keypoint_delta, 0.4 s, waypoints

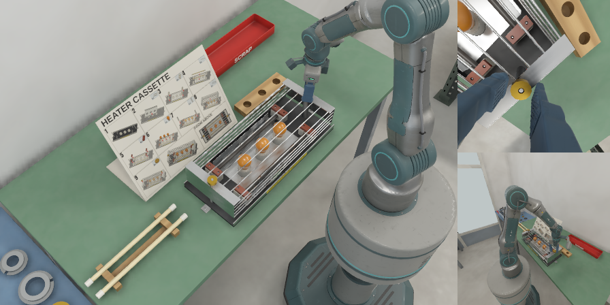R 242 1215 1120, 1 99 13, 21 -13 97, 38. Base. Camera 1347, -1 82 58, 100 2 0

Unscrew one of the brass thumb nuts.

R498503494502497522520502474 B500500500
